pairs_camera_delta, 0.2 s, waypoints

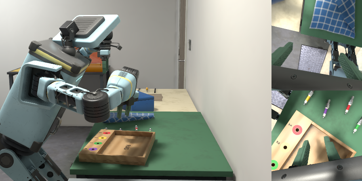R -59 111 1741, -15 84 52, 79 -21 57, 35. L -178 -120 2215, 0 98 18, -3 18 -98, 110. Base. Camera 557, 0 -98 -18

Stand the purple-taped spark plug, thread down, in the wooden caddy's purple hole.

R: position x=-6 y=+8 z=+39 rotation rx=+2.9 ry=+7.8 rz=+4.5 | L: position x=+0 y=+0 z=+0
